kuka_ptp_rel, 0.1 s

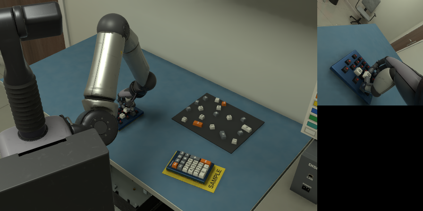R joints 141 25 -42 114 -93 43 37, 389 -384 843, 0 0 -100, 94 33 0, 5, tips 14 26 90, 15 50 92, 6 37 57, -9 35 51. Torso joints 724. Base. Camera -682 65 1787, 68 -38 -62, -48 -88 1

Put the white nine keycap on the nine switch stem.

GRIP(0.0)
